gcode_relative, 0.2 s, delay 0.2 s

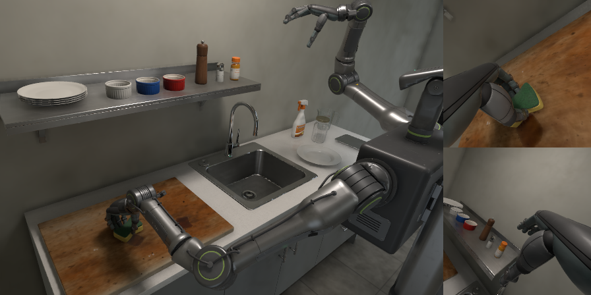R 624 -96 909, 45 40 -80, 71 38 59, 114, tips 18 -13 147, 25 124 148, 5 125 149, -15 125 145, -33 123 122. L 683 667 222, 7 1 -100, -98 -17 -7, 37, tips 20 -24 149, 24 -79 150, 4 -78 150, -15 -74 145, -32 -74 130. Camera -180 997 1016, 67 -60 -45, -64 -77 7

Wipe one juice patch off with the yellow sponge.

T1 G91 G1 X-1.1 Y0.2 Z0.5
T2 G91 G1 X-29.3 Y-2.0 Z0.6 A0.0 B0.0 C0.0 S21.7
